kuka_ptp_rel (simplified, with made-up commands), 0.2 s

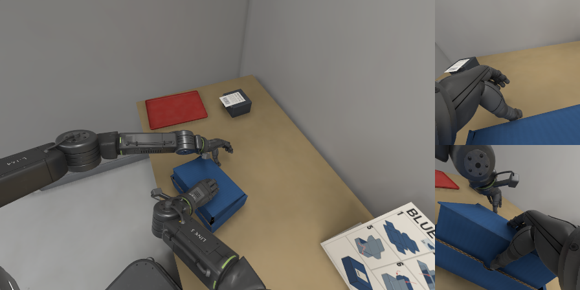R joints 79 24 -110 110 16 -76 121, 528 -7 943, 29 21 -94, 95 -18 25, 81, tips 12 -7 104, 18 85 105, 3 89 105, -10 89 102, -23 86 87. L joints 64 16 -80 53 52 -27 58, 705 26 906, 12 -47 -88, -99 -2 -12, 61, tips 13 -2 104, 18 -75 106, 3 -75 106, -11 -76 102, -23 -78 91. Torso joints 789. Base. Camera 354 -208 1571, 46 36 -81, 64 -77 2

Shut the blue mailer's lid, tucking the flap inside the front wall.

R: PTP_REL {A1 0.04, A2 0.58, A3 1.83, A4 -1.91, A5 7.37, A6 3.75, A7 -3.29}
R: GRIP(77.7)
L: GRIP(64.1)
